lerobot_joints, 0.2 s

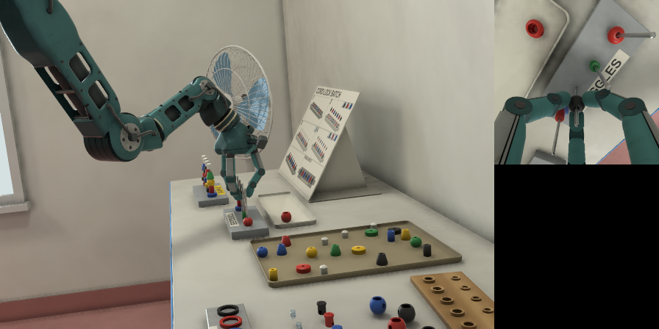R joints -40 24 85 -28 -80 -138, 478 269 854, 0 -2 -100, -100 7 0, 16, tips 0 -17 152, 14 8 152, -13 8 152. Torso joints 696. Base. Camera 182 -1030 1163, 23 96 -18, 96 -25 -9
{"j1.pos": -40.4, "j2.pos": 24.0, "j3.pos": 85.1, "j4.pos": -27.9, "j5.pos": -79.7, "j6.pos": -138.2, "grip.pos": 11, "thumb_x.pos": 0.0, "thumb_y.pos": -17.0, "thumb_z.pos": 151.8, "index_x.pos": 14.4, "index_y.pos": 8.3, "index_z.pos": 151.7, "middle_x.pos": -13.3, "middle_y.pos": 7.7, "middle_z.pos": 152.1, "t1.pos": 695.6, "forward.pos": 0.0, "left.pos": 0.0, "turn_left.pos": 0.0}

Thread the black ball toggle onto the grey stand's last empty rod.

{"j1.pos": -40.4, "j2.pos": 23.1, "j3.pos": 80.7, "j4.pos": -28.5, "j5.pos": -75.0, "j6.pos": -135.6, "grip.pos": 1, "thumb_x.pos": 0.0, "thumb_y.pos": -9.3, "thumb_z.pos": 148.3, "index_x.pos": 5.4, "index_y.pos": 0.3, "index_z.pos": 146.7, "middle_x.pos": -4.3, "middle_y.pos": 1.7, "middle_z.pos": 147.1, "t1.pos": 695.6, "forward.pos": -0.1, "left.pos": 0.0, "turn_left.pos": 0.0}
